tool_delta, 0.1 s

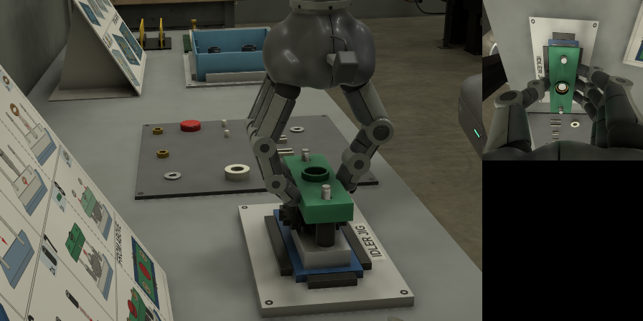R 74 271 676, -1 100 0, -100 -1 -10, 42, tips 0 -34 175, 30 31 178, 0 31 178, -30 31 178. Camera 1231, -1 35 94, 100 2 0

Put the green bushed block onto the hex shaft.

R500500499500500500501t500498500i500502500m500502500r500502500
